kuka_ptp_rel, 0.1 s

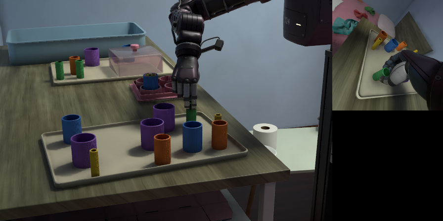R joints 63 36 -80 120 58 -59 15, 402 24 60, 0 0 -100, 37 93 0, 19, tips 13 21 104, 20 53 105, 5 53 105, -8 34 53, -17 33 48. Torso joints 633. Base. Camera 745 1162 475, -22 -91 -34, -97 24 -2

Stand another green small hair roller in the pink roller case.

GRIP(4.4)
SET_little({little_x -0.3, little_y 0.0, little_z -1.1})
